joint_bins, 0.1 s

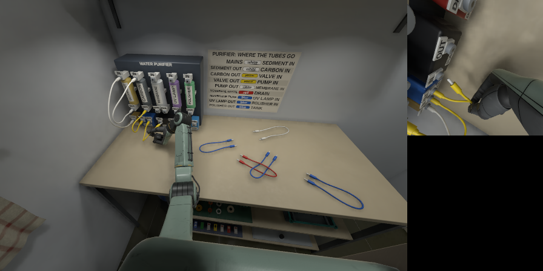R joints 80 45 71 47 -97 119, 410 -665 68, 99 -8 -8, -8 0 -100, 0, tips 20 46 150, 22 64 151, 8 54 76, -14 52 68. Torso joints 440. Base. Head -84 43. Camera 38 -83 626, 7 -73 -68, -100 -10 0

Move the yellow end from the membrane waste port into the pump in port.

128 130 122 129 128 123 1 128 128 128 128 128 128 128 128 128 128 128 128 128 128 128 128 128 128
